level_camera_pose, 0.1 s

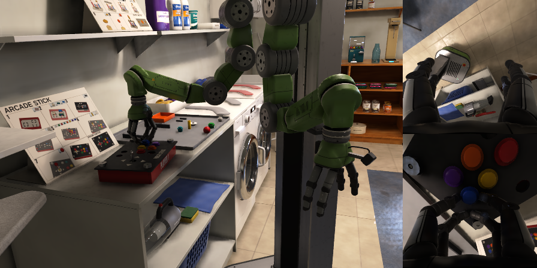R -255 407 1281, 0 100 0, -78 0 -62, 28, tips 18 -22 147, 18 22 147, -18 7 142, -18 -7 142. L 298 401 734, 0 100 0, -79 0 -62, 126, tips 18 74 147, 18 -74 147, -18 -74 147, -18 74 147. Base. Camera 477, -1 29 96, 100 5 0
R436602570500600500422500438028t500500500i500500500m500500500r500500500 L575600434500600500421500438126t500500500i500500500m500500500r500500500 B500500500

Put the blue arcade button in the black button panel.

R436602570500600500422500438027t500499500i500501500m500501500r500499500
